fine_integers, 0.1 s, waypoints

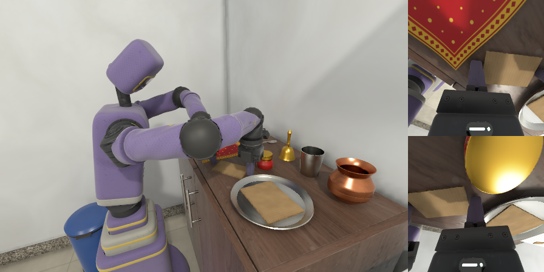R 430 -214 12, 1 -1 -100, 61 -79 1, 0. L 345 -102 14, 27 21 -94, 62 -78 0, 0. Camera 151 -659 350, 26 89 -37, 95 -31 -7
42961,-21364,1203,29640,10159,44,0,34525,-10191,1417,-28211,-9787,-4932,0

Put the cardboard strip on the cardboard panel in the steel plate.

42305,-20882,1027,29678,10155,42,31,34862,-10946,1256,-28251,-9777,-4892,31
